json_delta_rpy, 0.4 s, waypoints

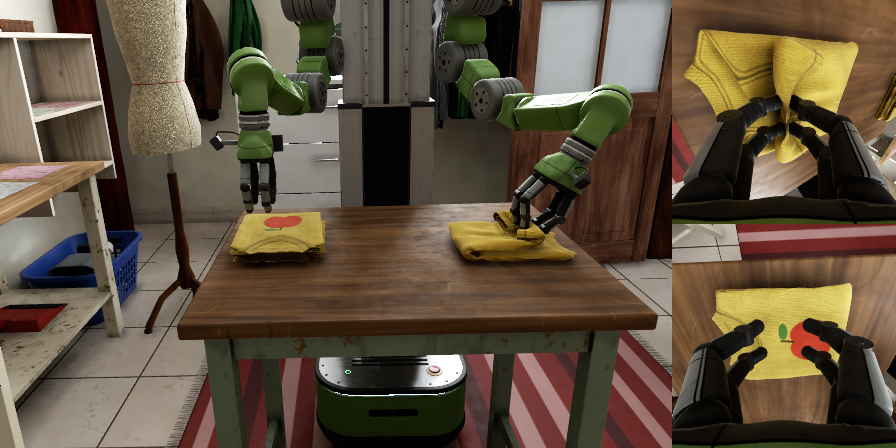R 433 -290 876, 0 0 -100, -100 0 0, 42, tips 18 -29 146, 18 29 147, -18 29 147, -18 -29 146. L 469 242 828, 1 -49 -87, 0 -87 49, 2, tips 18 10 147, 18 -8 145, -18 -5 146, -18 12 147. Base. Camera 1450 -105 1182, -94 -3 -33, -2 100 -3

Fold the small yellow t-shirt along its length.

{"right": {"position": {"x": 0.0, "y": 0.1, "z": 0.0}, "thumb": {"thumb_x": 0.0, "thumb_y": -0.2, "thumb_z": 0.0}, "index": {"index_x": 0.0, "index_y": -0.2, "index_z": 0.0}, "middle": {"middle_x": 0.0, "middle_y": -0.3, "middle_z": 0.0}, "ring": {"ring_x": 0.0, "ring_y": 0.5, "ring_z": -0.1}}, "left": {"position": {"x": 0.4, "y": 1.5, "z": 1.8}, "rotation": {"roll": 2.5, "pitch": 0.0, "yaw": 0.0}, "grip": 0.41, "thumb": {"thumb_x": 0.0, "thumb_y": 27.4, "thumb_z": -0.2}, "index": {"index_x": 0.0, "index_y": -29.5, "index_z": 1.7}, "middle": {"middle_x": 0.0, "middle_y": -32.9, "middle_z": 0.6}, "ring": {"ring_x": 0.0, "ring_y": 25.9, "ring_z": -0.4}}, "base": {"forward": -0.1, "left": 0.0, "turn_left": 0.0}}
